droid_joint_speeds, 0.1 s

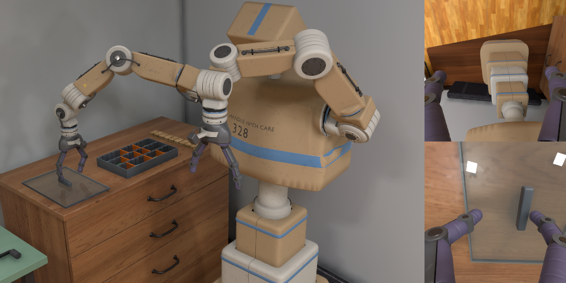R joints -49 123 -9 69 -31 39 107, 311 -667 47, 0 0 -100, 100 -3 0, 63, tips 0 -25 146, 0 55 149. L joints 143 -6 -125 77 -63 58 -100, 402 81 294, 0 0 -100, 0 -100 0, 126, tips 0 75 146, 0 -74 147. Torso joints 462. Base. Camera 1285 812 856, -71 -59 -38, -64 77 0

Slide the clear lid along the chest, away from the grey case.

[0.00, 0.00, 0.00, 0.00, 0.00, 0.00, 0.00, 0.66, 0.000, 0.000, 0.000, 0.000, -0.138, -0.008, 0.00, 0.00, 0.00, 0.00, 0.00, 0.00, 0.00, 0.00, 0.000, 0.000, 0.000, 0.000, 0.000, 0.000, 0.000, 0.000, 0.000, 0.00]
